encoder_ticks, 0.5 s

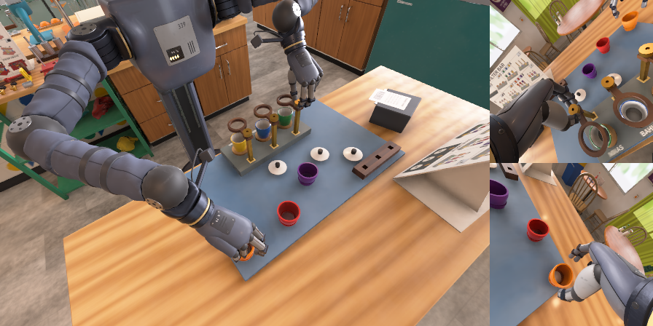R joints 82 41 -87 73 83 -50 3, 684 -209 94, 0 0 -100, 86 50 0, 71, tips 15 4 124, 24 90 126, 6 90 125, -10 41 66, -21 39 60. L joints 104 56 -102 127 63 -68 67, 490 171 167, -1 1 -100, -98 18 1, 18, tips 16 -30 125, 24 -62 125, 7 -62 125, -10 -42 56, -22 -42 51. Torso joints 701. Base. Camera 860 -269 589, -54 32 -78, 61 78 -10
2986,2511,1060,2884,2992,1481,2087,71,15,4,124,24,90,126,6,90,125,-10,41,66,-21,39,60,3234,2682,887,3489,2763,1270,2811,18,16,-30,125,24,-62,125,7,-62,125,-10,-42,56,-22,-42,51,701,0,0,2048

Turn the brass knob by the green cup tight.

2986,2510,1060,2882,2992,1482,2086,71,15,4,124,24,90,125,6,90,125,-10,41,65,-21,39,59,3215,2740,889,3350,3173,1481,1978,3,15,-45,120,23,-55,123,6,-55,123,-10,-44,55,-21,-42,51,702,0,0,2048
